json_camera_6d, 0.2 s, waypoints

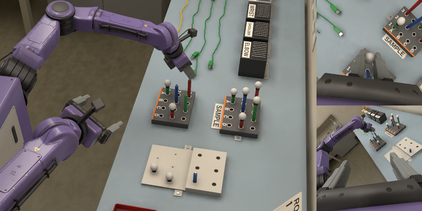R -140 21 1233, 34 -24 91, 78 62 -13, 94. L 110 -116 1782, 45 51 73, 38 63 -67, 23. Camera 1264, 0 -73 -68
{"right": {"position": [-0.140, 0.021, 1.233], "rotation": [0.527, -0.750, -0.401, 0.778, 0.615, -0.129], "gripper": 0.094}, "left": {"position": [0.110, -0.116, 1.782], "rotation": [0.809, -0.580, -0.094, 0.377, 0.635, -0.675], "gripper": 0.023}}

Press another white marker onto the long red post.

{"right": {"position": [-0.140, 0.021, 1.233], "rotation": [0.526, -0.750, -0.400, 0.778, 0.615, -0.129], "gripper": 0.094}, "left": {"position": [0.110, -0.112, 1.786], "rotation": [0.809, -0.580, -0.094, 0.376, 0.634, -0.675], "gripper": 0.000}}
